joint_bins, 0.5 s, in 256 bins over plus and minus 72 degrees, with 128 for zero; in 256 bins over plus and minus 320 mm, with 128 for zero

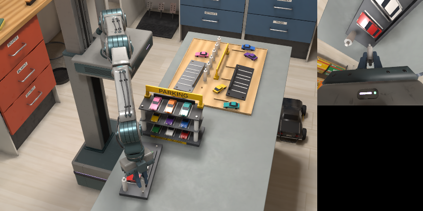R joints 61 70 -2 45 9 53 -27, 432 -655 904, 18 -15 -97, 63 78 0, 17. Torso joints 589. Base. Camera 800 -1412 2041, -26 69 -67, 95 32 -4

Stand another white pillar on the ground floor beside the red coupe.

128 131 128 127 128 126 128 0 128 128 128 128
